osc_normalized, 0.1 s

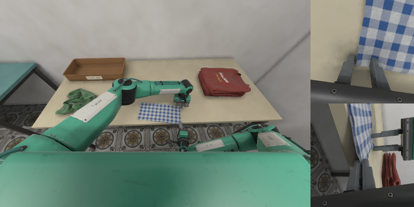R 425 -176 806, 97 -6 -25, 25 -1 97, 2. L 569 -186 814, -3 1 -100, 13 99 1, 28. Base. Head 0 55. Camera 127 -2 1486, 57 0 -82, 0 -100 0

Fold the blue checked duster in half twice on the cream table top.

[0.000, 0.000, 0.000, 0.000, 0.000, 0.000, 1.00, 0.001, 0.006, -0.002, 0.004, 0.000, 0.001, 0.54, 0.000, 0.000, 0.000, 0.000, 0.000]
